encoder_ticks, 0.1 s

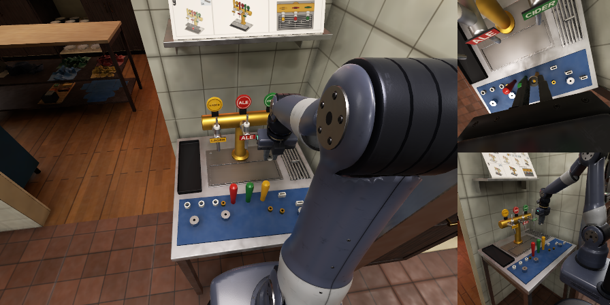R joints 9 18 100 1 51 -4, 461 -57 233, 17 -1 -98, -9 -100 0, 20. Torso joints 511. Base. Head -8 47. Camera 19 143 756, 67 -9 -74, -13 -99 0
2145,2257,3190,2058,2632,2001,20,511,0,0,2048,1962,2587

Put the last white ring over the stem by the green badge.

2162,2290,3069,2059,2719,1990,12,511,0,0,2048,1962,2587
